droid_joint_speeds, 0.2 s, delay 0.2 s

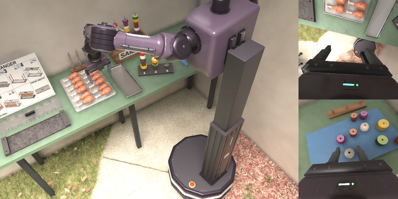R joints 76 56 -145 101 11 -54 -50, 453 -365 65, 65 -29 -71, -41 -91 0, 52. L joints -39 122 17 100 -60 20 121, 451 429 293, 0 0 -100, 0 -100 0, 110. Torso joints 945. Base. Camera -533 803 1245, 54 -37 -76, -63 -77 -7

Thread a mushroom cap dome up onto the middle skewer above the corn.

[-0.35, -0.10, 0.23, -0.28, 0.11, 0.07, -0.07, 0.53, 0.02, 0.00, 0.00, 0.00, -0.02, 0.01, -0.01, 0.00, -0.007, 0.000, 0.000, 0.00]
